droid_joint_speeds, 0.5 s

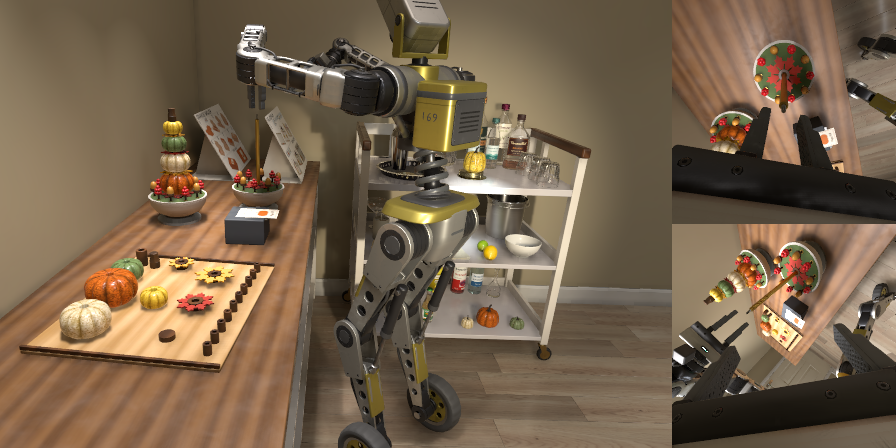R joints 86 25 -55 53 -66 96 -133, 557 -97 395, -12 75 -65, -26 -65 -71, 110. L joints 99 24 -80 64 91 -106 -37, 547 155 350, 0 0 -100, -98 -19 0, 32. Torso joints 437. Base. Camera -742 1089 520, 66 -67 -34, -71 -71 4

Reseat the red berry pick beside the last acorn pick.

[0.00, 0.00, 0.00, 0.00, 0.00, 0.00, 0.00, 0.00, 0.01, 0.04, 0.02, 0.05, 0.00, 0.00, 0.15, 0.71, 0.000, 0.000, 0.000, 0.000]
